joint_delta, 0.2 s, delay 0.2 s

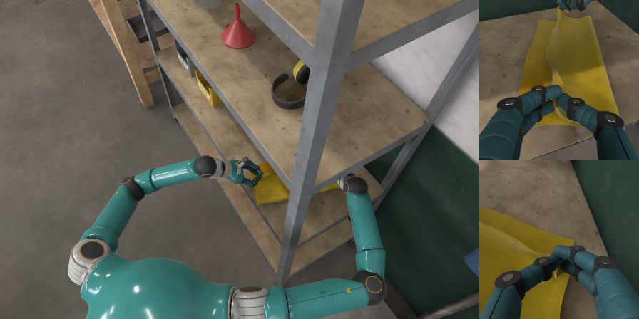R joints 73 89 -21 88 98 -41 53, 754 -381 588, 71 38 -59, 63 -72 30, 0, tips 0 -5 143, 12 2 144, -12 8 146. L joints 107 34 -45 100 53 -68 102, 638 -142 588, 39 -66 -65, -89 -45 -8, 0, tips 0 5 143, 12 -5 144, -12 -10 147. Torso joints 66. Camera -5 -294 1737, 51 17 -84, 26 -97 -4

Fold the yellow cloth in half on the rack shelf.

R507494496494495495499500t500511494i500493497m500486494 L499500500496500502497500t500497499i500501500m500506498
